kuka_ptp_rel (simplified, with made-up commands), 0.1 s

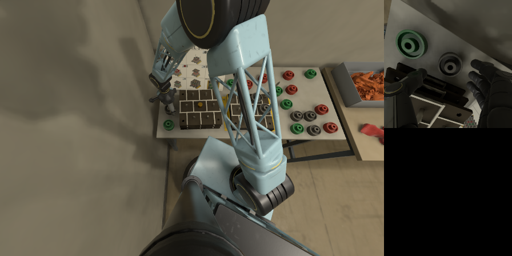R joints -58 41 11 112 -14 29 25, 305 561 78, -1 1 -100, 60 80 0, 100, tips 0 -62 176, 30 61 178, 0 61 178, -30 60 178. Torso joints 565. Base. Camera -13 228 868, 29 15 -94, 45 -89 0

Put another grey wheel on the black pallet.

PTP_REL {A1 -0.39, A2 1.00, A3 -0.25, A4 -0.55, A5 -0.15, A6 -0.50, A7 0.26}
GRIP(86.2)
SET_thumb({thumb_x 0.0, thumb_y 3.0, thumb_z 0.0})
SET_index({index_x 0.0, index_y -3.0, index_z 0.0})
SET_middle({middle_x 0.0, middle_y -3.1, middle_z 0.0})
SET_ring({ring_x 0.0, ring_y -3.2, ring_z 0.0})
